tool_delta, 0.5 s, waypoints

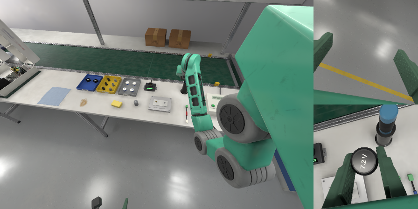R 189 515 607, 9 82 57, 99 0 -14, 33. L -193 637 -83, -6 92 40, 100 6 1, 104. Base. Camera 752, 0 82 57, 100 0 0

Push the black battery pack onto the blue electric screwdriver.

R534556526500500500467 L500500500500500500500 B500500500
